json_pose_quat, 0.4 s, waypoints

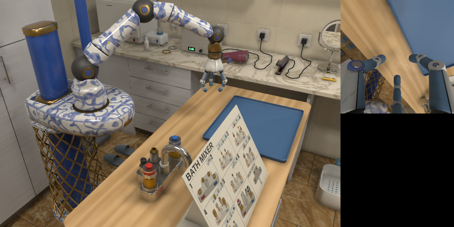R 475 383 151, -1 0 -100, 51 -86 -1, 60, tips 0 -38 147, 33 19 147, -33 19 147. Base. Camera 963 -870 810, -43 74 -52, 87 49 -2
{"arm": {"position": [0.475, 0.383, 0.151], "rotation": [0.002, -0.964, -0.266, 0.005], "gripper": 0.060, "thumb": [0.000, -0.038, 0.147], "index": [0.033, 0.019, 0.147], "middle": [-0.033, 0.019, 0.147]}, "base": [0.000, 0.000, 0.000]}

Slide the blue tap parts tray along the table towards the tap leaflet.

{"done": true}
